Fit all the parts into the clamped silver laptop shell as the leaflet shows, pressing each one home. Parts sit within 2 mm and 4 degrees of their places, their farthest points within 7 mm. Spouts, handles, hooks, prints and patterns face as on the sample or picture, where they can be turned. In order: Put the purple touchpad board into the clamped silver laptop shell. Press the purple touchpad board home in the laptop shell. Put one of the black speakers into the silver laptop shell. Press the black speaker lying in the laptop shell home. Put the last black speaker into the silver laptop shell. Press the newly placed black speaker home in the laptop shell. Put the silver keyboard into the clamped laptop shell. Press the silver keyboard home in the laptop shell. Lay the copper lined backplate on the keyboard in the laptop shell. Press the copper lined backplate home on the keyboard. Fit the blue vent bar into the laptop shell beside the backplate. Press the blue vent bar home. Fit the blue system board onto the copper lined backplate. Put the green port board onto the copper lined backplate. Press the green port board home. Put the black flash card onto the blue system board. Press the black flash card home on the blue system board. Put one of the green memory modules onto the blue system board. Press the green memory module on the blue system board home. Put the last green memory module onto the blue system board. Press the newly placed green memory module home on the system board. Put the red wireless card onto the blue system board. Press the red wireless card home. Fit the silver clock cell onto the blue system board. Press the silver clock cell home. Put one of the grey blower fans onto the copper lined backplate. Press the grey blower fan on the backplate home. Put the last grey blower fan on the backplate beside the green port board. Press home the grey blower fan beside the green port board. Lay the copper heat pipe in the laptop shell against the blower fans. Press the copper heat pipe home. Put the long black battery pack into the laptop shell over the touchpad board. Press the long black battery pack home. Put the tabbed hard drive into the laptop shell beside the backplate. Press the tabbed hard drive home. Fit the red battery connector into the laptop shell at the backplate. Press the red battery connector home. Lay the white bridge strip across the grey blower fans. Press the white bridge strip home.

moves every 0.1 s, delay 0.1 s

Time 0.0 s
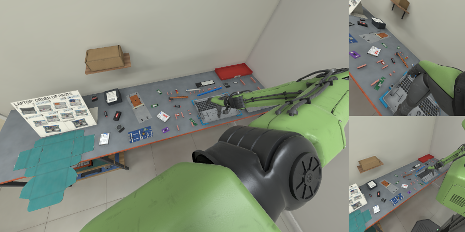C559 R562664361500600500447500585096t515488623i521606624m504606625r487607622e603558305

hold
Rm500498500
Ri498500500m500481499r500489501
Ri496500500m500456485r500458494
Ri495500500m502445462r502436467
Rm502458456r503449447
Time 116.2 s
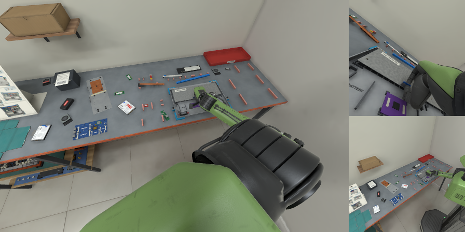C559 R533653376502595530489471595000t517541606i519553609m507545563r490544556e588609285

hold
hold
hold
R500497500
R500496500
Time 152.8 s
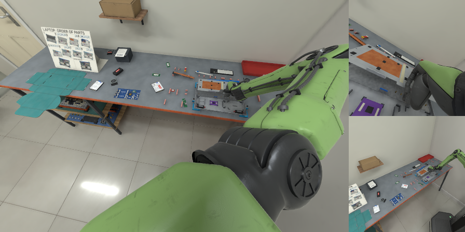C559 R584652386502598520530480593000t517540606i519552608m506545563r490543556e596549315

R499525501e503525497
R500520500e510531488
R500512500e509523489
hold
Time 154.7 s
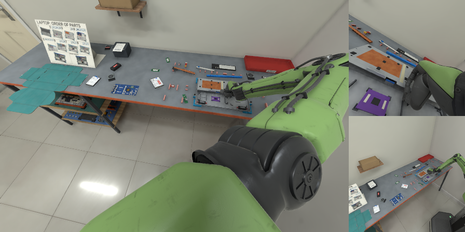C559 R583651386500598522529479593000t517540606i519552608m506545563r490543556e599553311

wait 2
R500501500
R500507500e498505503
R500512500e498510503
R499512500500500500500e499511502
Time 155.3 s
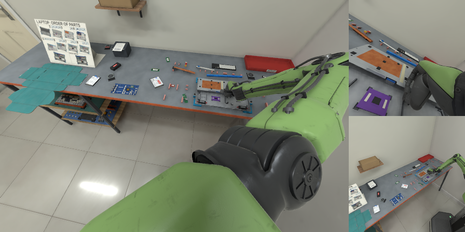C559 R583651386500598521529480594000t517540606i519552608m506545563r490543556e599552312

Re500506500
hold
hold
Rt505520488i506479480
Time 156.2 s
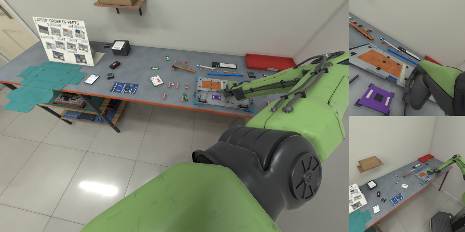C559 R583651386500598521529480594000t517539606i519551608m506545563r490543556e599552312

Rt500496500i500504500
Rt500495500i499505500m500500501
Rt500495500i499507500m500499505r500498505
Rt500498500m500498507r500499505
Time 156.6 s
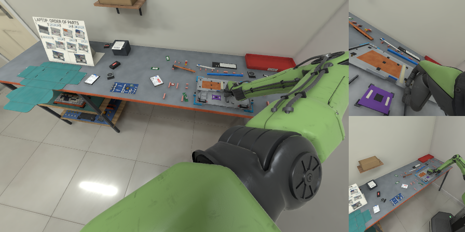C559 R583651386500598521529480594000t517536607i519555608m506545563r490543556e599552312

Rm500498508r500499505
Rm500500506r500499505
Rr500499505
Rt501500500
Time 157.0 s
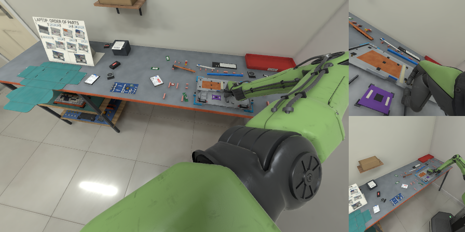C559 R583651386500598521529480594003t517534607i518561608m507543572r490541563e599552312

Rm500500502
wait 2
R500499500
R500494500e499494501
R500487500e499486501
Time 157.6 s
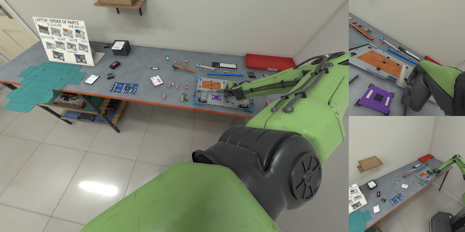C559 R583651386500598522529479593003t518533607i518561608m507543574r490541566e599552312

R500481500e499481501
R500483499e500483500
R500489499e500489500
hold
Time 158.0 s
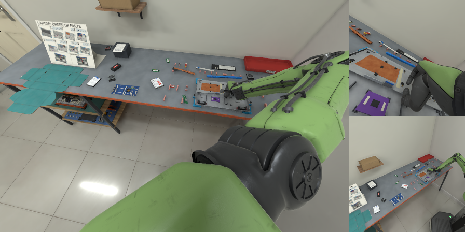C559 R583651386500598521529480593003t518533607i518561608m507543574r490541566e599552312

hold
hold
hold
hold
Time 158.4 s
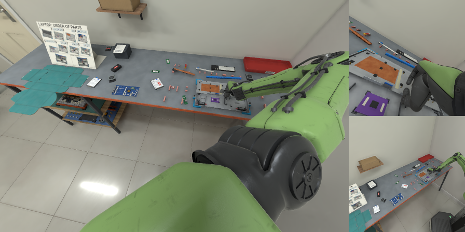C559 R583651386500598521529480593003t518533607i518561608m507543574r490541566e599552312

Rt506503501i499504503m500500502
Rt528516501i498526510m499504521r500498510
Rt543532493i500557505m496539549r498514540
Rt540547479i505569490m497592537r494560553
Rt518553468i508550484m498600508r493596527
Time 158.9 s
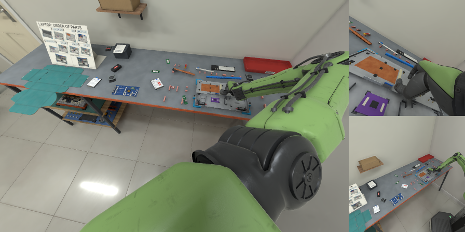C559 R583651386500598521529480593021t561562602i517615616m502580624r488554607e599552312

Rt497542471i508524486m502568483r494590491
Rt492523483i505507494
Rt491507498i501497503m501502498r500516486
Rt496491508i494472520m500475513r501490508
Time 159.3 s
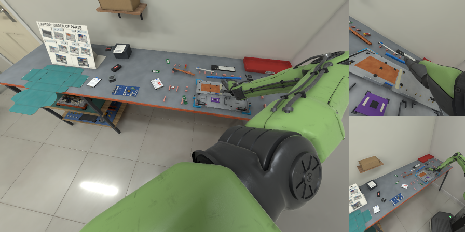C559 R583651386500598521529480593026t561602574i525638603m504647608r482643599e599552312

Rt491477513i491440526m500423511r503444521
Rt481463511i493426518m502403474r506407497
Rt467458500i499438504m502428453r507415457
Rt464456496i501464496m502471457r504454447
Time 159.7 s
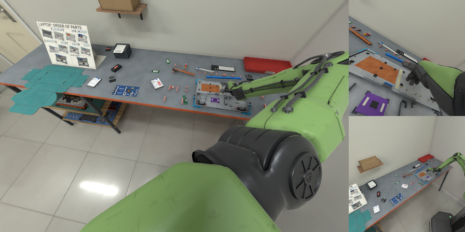C559 R583651386500598521529480593000t556589586i516566628m505548593r488551600e599552312

Rt468458496i501482496
Rt470458491i499491497m500499494
Rt472458490i499493498
R500499504499499500500t474459490
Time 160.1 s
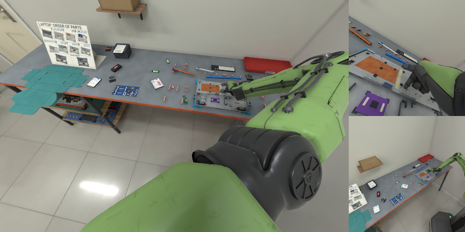C559 R583651386500598521529480593000t552586591i516556627m506543575r490540567e599552312

R501497509499497499500t475460491i498493498
R500494516497495499500t484456484
R499493521496493499500t489465494
R495493524495492499500
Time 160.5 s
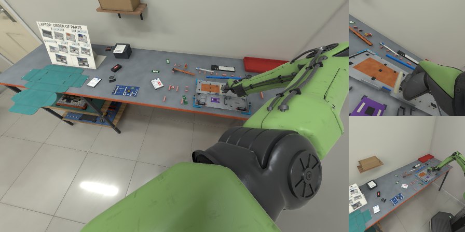C559 R583650390500598519524482595000t530552582i517548625m506543574r490540566e596549316

R492493524494493499500t497497499
R489494521495494499500t498498499i498499499
R489496516496495499500
R493498508497497499500t498499500i499499500
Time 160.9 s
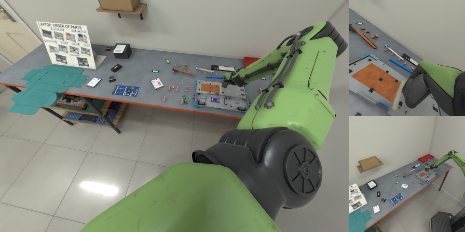C559 R580647400500599511514490599000t524544580i517549624m506543574r490540566e583543327

R497499503t498500500
Rt498500500
hold
Rt499500500i500499500
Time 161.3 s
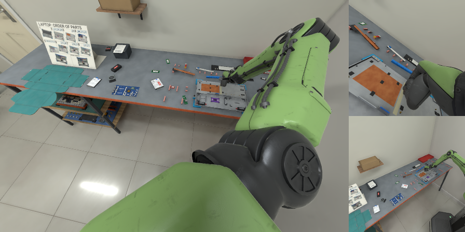C559 R579647400500600509513491599000t522544580i517549625m506543574r490540566e581543329

R500503500500500500500e501504499
R500510500t499500500e501511499
R500519500e499518500
R500523500e499523501
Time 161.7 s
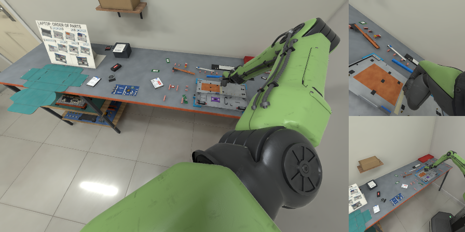C559 R579647400500600509513491599000t521544580i517547624m506543574r490540566e581543329

R500522501e501522500
R500515501e501516499
Ri500502501
hold
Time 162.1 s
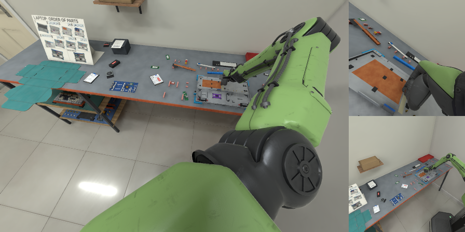C559 R579645403500599511513489599000t521544580i518544623m506543574r490540566e582543330

Ri499503501
R498508496i499506502
hold
R499507495i498509503
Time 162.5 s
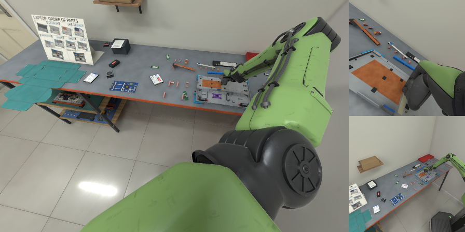C559 R579645403500599511513489599000t521544580i518543623m506543574r490540566e582543330

R499501496e500494500
R499492496i498509503e500485500
R499482498e501479499
R499475498i500501500e502476499
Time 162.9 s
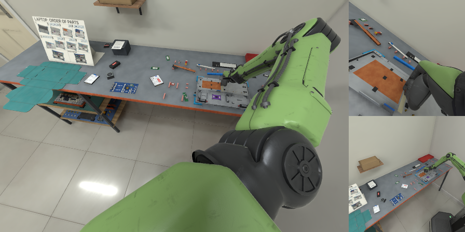C559 R579647400500600509512491599000t521544580i516552626m506543574r490540566e581543328

R499476498i501497499e500477500
R500484499i501496499e499484501
Ri500496499
Ri500498500
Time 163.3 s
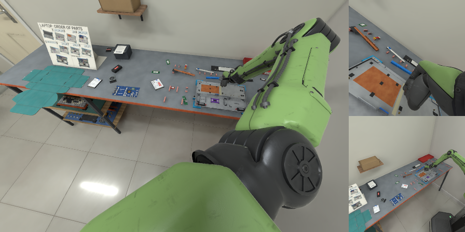C559 R579647400500600509513491599000t521544580i517549625m506543574r490540566e582543329

hold
hold
hold
Rt500501505i499508502
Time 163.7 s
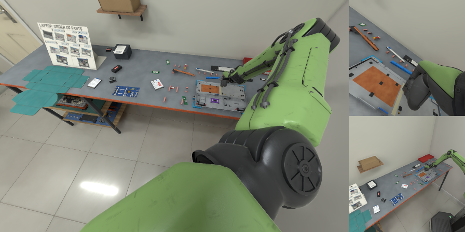C559 R579647401500600509513491599000t521544580i518546624m506543574r490540566e582543329

Rt498495524i497525505
Rt496474541i497542503
Rt495450537i499549499
Rt496450519i500538495
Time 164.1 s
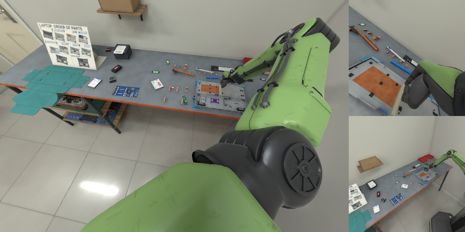C559 R579647401500600509513491599026t517522620i515583629m506543574r490540566e581543329

Rt498470504
Rt499487498
Rt500495499
hold
hold
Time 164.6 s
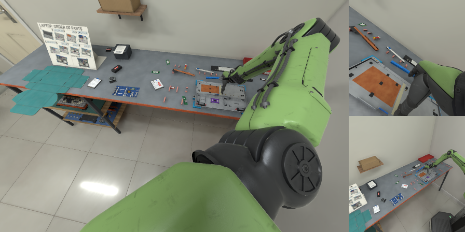C559 R579647401500600509513491599069t515488623i515602625m506543574r490540566e581543329

B503500498
B513500488
B528499471
R499501502 B544498449
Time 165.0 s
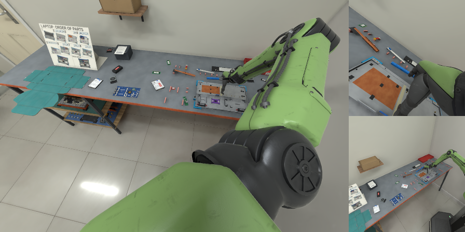C559 R578647401500600510512490599070t515488623i515602625m506543574r490540566e581543330

R501502502 B554496433
B559495430
B558495432
B550495442
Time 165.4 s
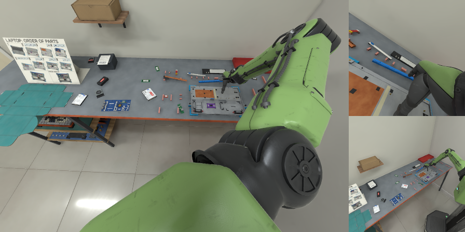C559 R579647400500600509513491599070t515488623i515602625m506543574r490540566e582543328

B537496456
B521497475
R500498498 B512497492
R499498498 B516497499
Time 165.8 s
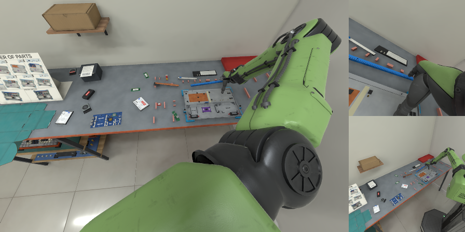C559 R579647400500600509513491599070t515488623i515602625m506543574r490540566e582543328

B531497500
B547498499
B557498500
R498502503 B559498499
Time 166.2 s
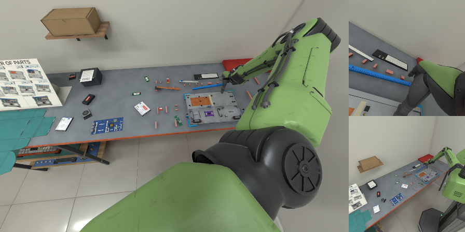C559 R579647401500600510512491599070t515488623i515602625m506543574r490540566e582543328

B554498498
B544498499
B530498501
hold
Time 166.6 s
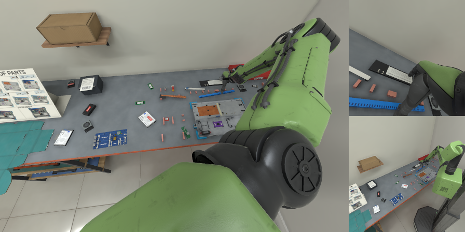C559 R579647400500600509513491599070t515488623i515602625m506543574r490540566e582543328

hold
hold
hold
hold
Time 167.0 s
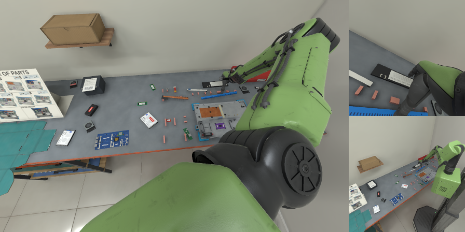C559 R579647401500600510513490599070t515488623i515602625m506543574r490540566e581543329

hold
hold
hold
hold
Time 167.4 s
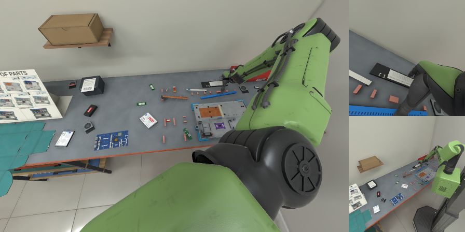C559 R579647401500600510513491599070t515488623i515602625m506543574r490540566e582543329

hold
hold
R499501497499498500500t500508501i500492500 B500500500
R498501493498495499500t500511501i500488500
